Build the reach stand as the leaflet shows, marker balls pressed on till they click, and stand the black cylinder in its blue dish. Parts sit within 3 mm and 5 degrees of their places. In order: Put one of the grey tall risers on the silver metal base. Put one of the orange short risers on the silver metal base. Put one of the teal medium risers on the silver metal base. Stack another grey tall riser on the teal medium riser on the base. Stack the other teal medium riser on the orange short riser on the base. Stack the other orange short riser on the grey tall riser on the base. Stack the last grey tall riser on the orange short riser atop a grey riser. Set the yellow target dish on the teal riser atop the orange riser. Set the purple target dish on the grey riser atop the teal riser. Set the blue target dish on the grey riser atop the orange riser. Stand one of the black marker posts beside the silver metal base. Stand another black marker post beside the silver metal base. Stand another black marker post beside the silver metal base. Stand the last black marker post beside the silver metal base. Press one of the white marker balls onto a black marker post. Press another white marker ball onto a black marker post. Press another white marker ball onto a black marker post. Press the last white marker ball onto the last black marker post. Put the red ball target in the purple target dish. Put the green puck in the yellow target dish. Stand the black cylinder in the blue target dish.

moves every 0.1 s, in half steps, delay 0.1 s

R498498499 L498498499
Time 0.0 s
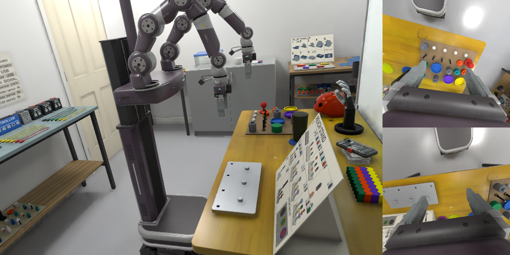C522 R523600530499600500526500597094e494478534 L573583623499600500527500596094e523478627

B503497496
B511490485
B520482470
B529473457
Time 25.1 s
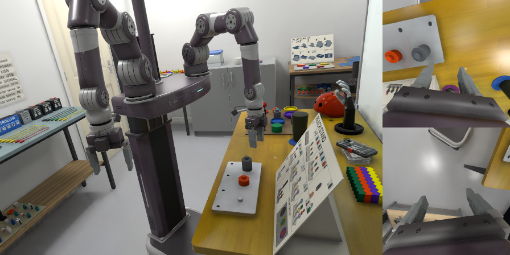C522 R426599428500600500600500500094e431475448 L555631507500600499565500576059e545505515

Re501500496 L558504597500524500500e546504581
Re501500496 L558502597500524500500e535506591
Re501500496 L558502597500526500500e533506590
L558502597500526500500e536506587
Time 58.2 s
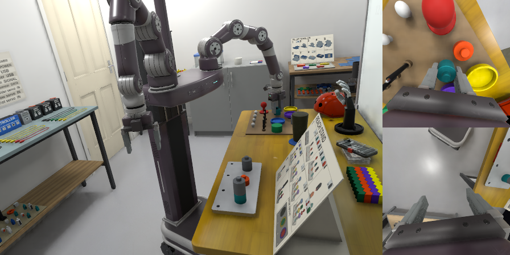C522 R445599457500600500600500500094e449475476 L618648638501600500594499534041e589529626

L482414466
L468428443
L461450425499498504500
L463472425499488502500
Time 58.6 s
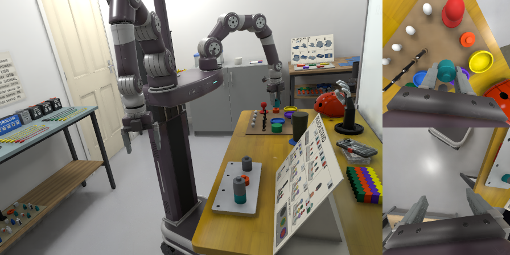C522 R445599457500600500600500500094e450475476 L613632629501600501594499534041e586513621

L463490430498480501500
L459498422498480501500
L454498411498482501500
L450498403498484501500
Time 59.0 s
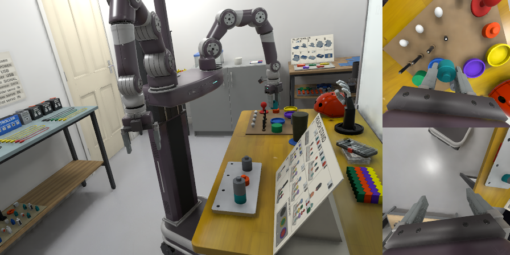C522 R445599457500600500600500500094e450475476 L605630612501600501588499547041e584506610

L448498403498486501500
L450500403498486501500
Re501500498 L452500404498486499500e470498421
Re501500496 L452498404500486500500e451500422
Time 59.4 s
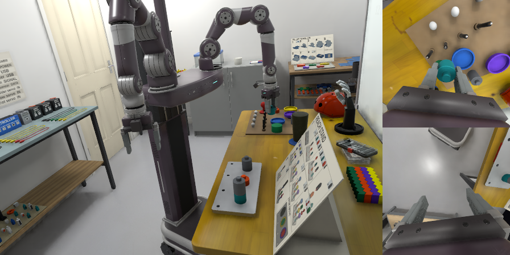C522 R445599457500600500600500500094e450475476 L594630591501600500583500556041e583503594

Re499500496 L452496404499486502500e442502424
L452498404499486502500e446502425
Re500502500 L450498403500486500500e450502426
L450498403498484501500e454502427
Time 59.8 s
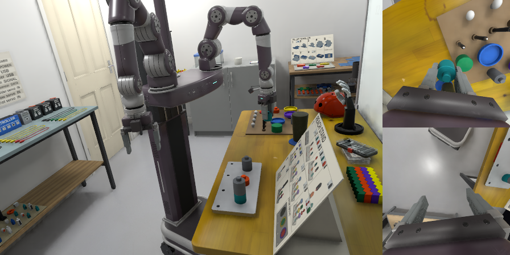C522 R445600457500600500600500500094e449475475 L583630570500600501576499565041e573503577

L450498403498484501500e460502429
Re500502500 L448500403498486501500e452504433
L450498401498486501500
L447498405498486501500
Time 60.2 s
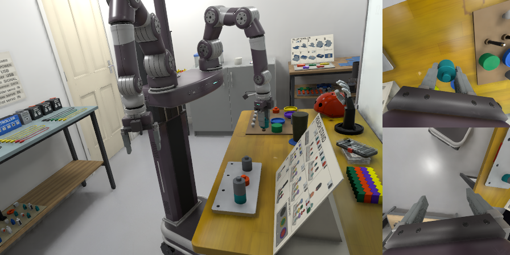C522 R445599457500600500600500500094e449475475 L573629548501600501568499573041e562504561

L447498405498486501500
L450498403498486501500
L449498405497486503500
L449498405497486503500
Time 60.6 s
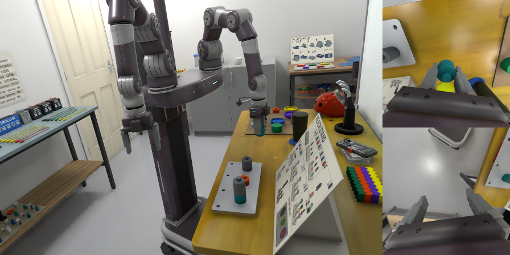C522 R445600457500600500600500500094e449475475 L562629527501600501560498580041e551506548

L449498405498486501500
L449498405498484501500
L449498405498484501500
L451498406498486501500
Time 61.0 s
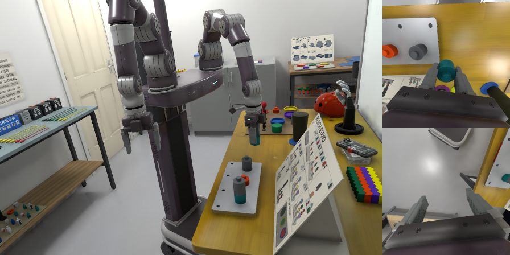C522 R445600457500600500600500500094e449474475 L551629506501600501550499587041e542509538

L451496406498486501500
L449496405498486501500
L451498408498486501500
L454498413498484501500
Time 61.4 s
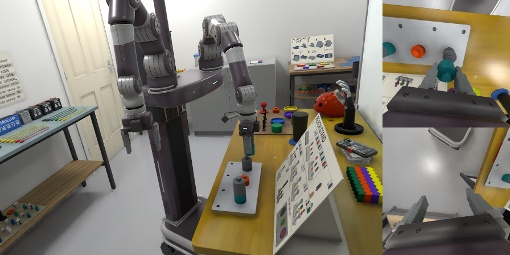C522 R445600457500600500600500500094e450474475 L541629485501600501540499592041e534517530

L458502420498484501500
L466516435498490501500
L472530451
L483530470
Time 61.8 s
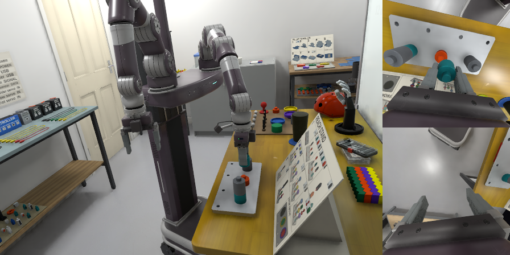C522 R445600457500600500600500500094e450474475 L533632468500600501532499595041e528529523

L491522487498500499500
L497512497
hold
hold
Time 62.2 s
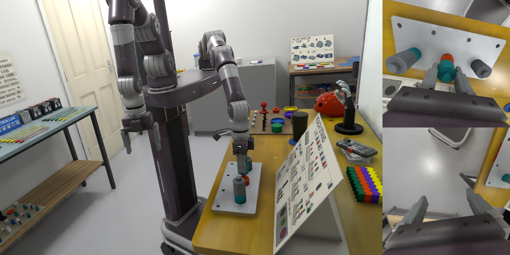C522 R445600457500600500600500500094e450474476 L531636465500600500532500595041e527537521

hold
hold
hold
L501496504
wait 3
L501512504
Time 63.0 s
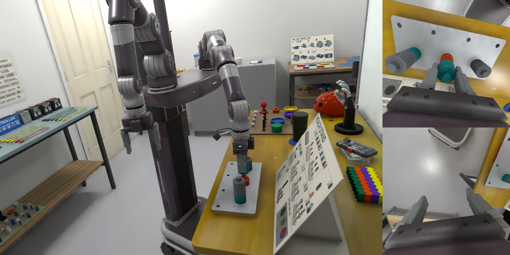C522 R445600457500600500600500500094e450474475 L531636465500600500532500595041e527537521

L500524506
L500524506
L501520504
L499518504
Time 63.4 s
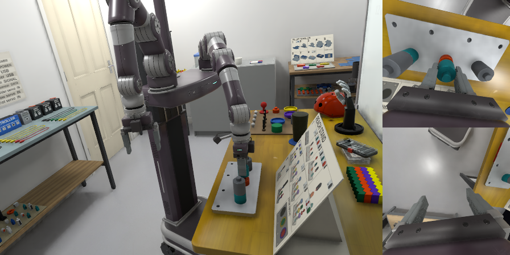C522 R445600457500600500600500500094e450474475 L531640466500600500532499595041e527541521

L499516504
hold
L501500504
hold
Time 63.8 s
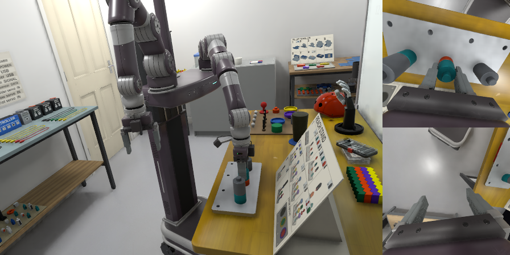C522 R445600457500600500600500500094e450474475 L531643466500600500532500595041e527544521

hold
L501500504500500500518
hold
L499500502
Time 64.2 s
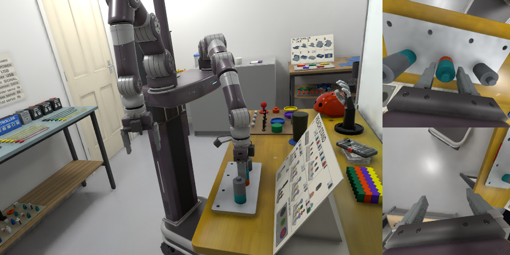C522 R445600457500600500600500500094e450474475 L531644466500600500532500595059e527544521

hold
hold
hold
L501476504
L502452507
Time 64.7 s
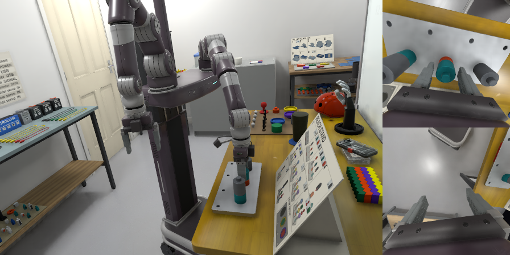C522 R445600457500600500600500500094e450474475 L531644466500600500532500595059e527544521

L507428519
L515416535
L527430559
L538454581
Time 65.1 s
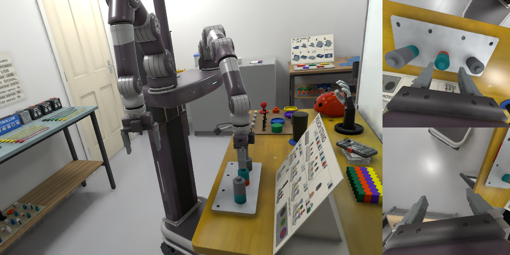C522 R445600457500600500600500500094e450474475 L533630470500600499532501595059e528527523

L545478593
L546494598
L546502598
L546504598
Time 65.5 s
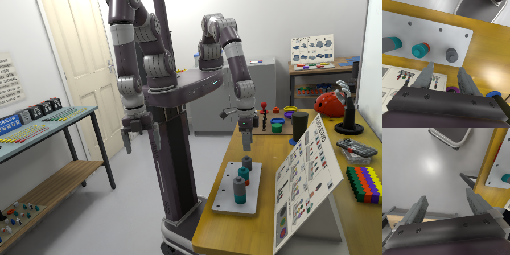C522 R445600457500600500600500500094e450474475 L542624488500600499532501595059e534512532

L545506600
L545506600
L547506600
L548506598
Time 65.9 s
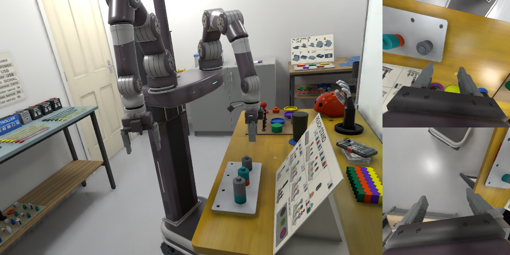C522 R445600457500600500600500500094e449475475 L552625509500600499532501595059e542505540

L546506598
L545504600
L547504600
L547506600
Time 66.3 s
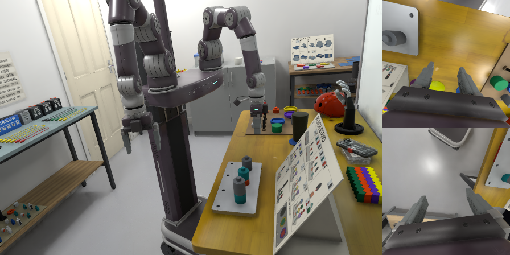C522 R445600457500600500600500500094e449475475 L562626531499600499532501595059e551502550

L547506600
L548506598503500497500
L545506600
Re501500498 L545506600e539504571
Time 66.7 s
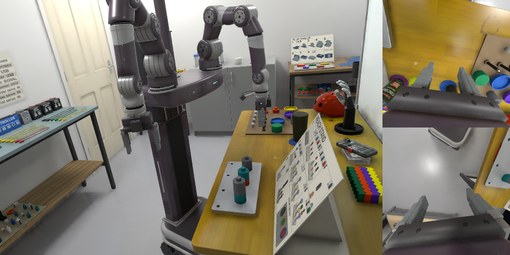C522 R445600457500600500600500500094e449475475 L572628552500600500532500595059e561502562

Re501500496 L548504598e527508584
L548504598e527508582
L548504598e530508579
L548504598e526508578
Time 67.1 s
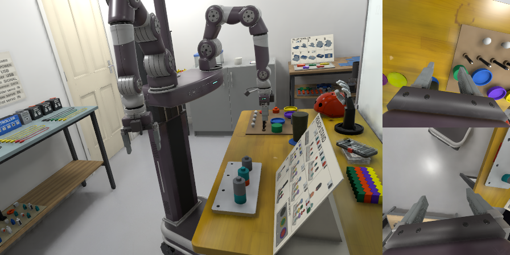C522 R445599457500600500600500500094e449474475 L582629573500600500532500595059e570503578

L547504600e522510579
Re502500501 L547504600e516512577
L547504600
L547504600
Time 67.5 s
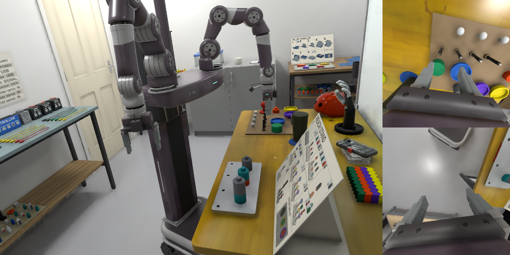C522 R445599457500600500600500500094e449474475 L592630594500600499532501595059e576505595

L547504600
L545504600
L543504599
L545504600
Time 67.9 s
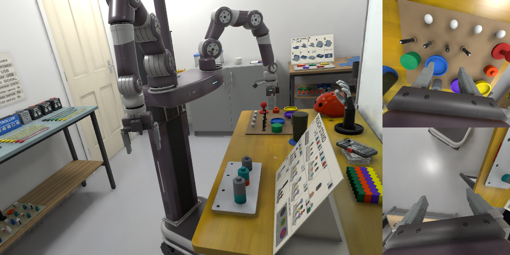C522 R445599457500600500600500500094e449474475 L602632615500600499532501595059e579509610

L545506600
L546506598
L544504597
L543506593
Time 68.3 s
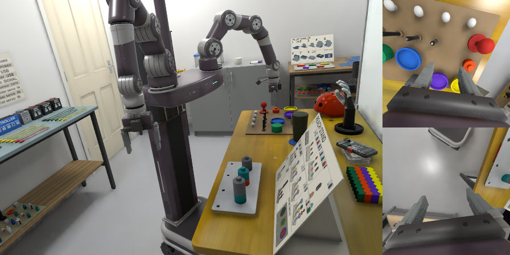C522 R445599457500600500600500500094e449474475 L613633636500600499532501595059e581515623

L534520574
L523534552
L511532528
L504522509
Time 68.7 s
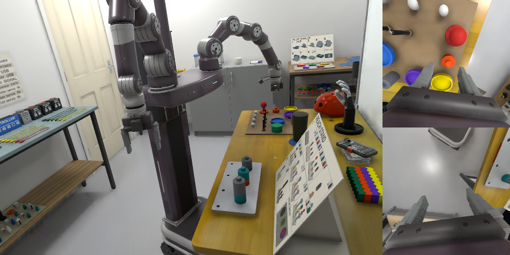C522 R445599457500600500600500500094e449474475 L620638652500600499532501595059e583525632

L499510502
L500502500
hold
hold
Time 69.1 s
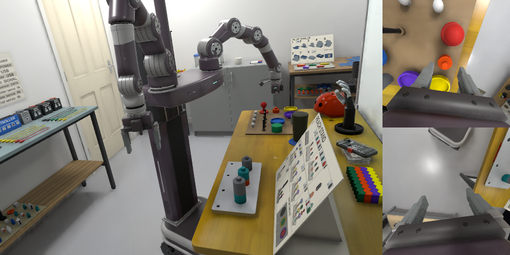C522 R445599457500600500600500500094e449474475 L621641653500600500532500595059e583529633

hold
hold
hold
L497498497
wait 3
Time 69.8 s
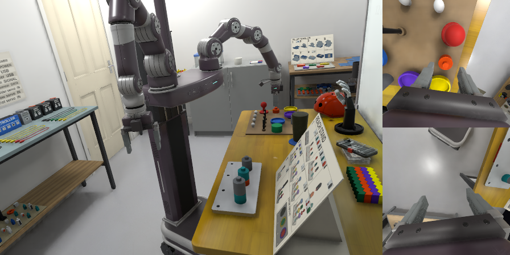C522 R445599457500600500600500500094e449474475 L620641653500600500532500595059e583528632

L499516496
L498534493
L497542495
L501542498
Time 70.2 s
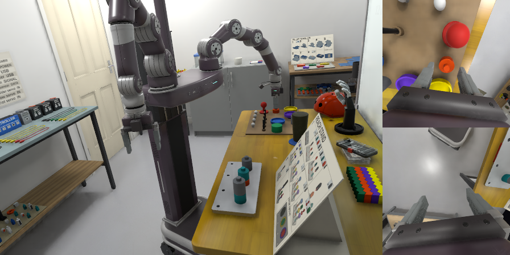C522 R445599457500600500600500500094e449474475 L620646652500600500532500595059e584532632

L501534498
L498520499
L498508499
hold
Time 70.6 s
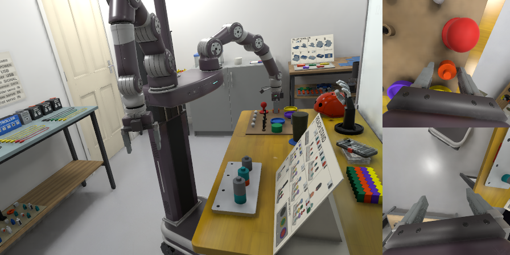C522 R445599457500600500600500500094e449474475 L620653652500600500532500595059e584539632

hold
L498498499500500500460
L498498499500500500460
L498500499500500500460
L500500500500500500490
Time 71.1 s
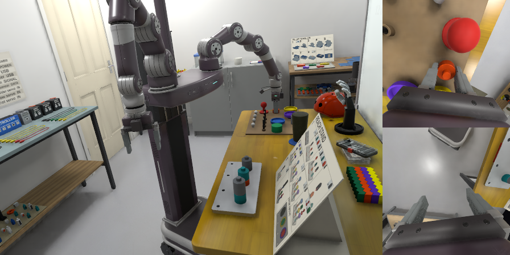C522 R445599457500600500600500500094e449474475 L620653652500600500532500595041e584539632

L500496500500500500490
L498476499500500500490
L495454495
L488432476
L475422454
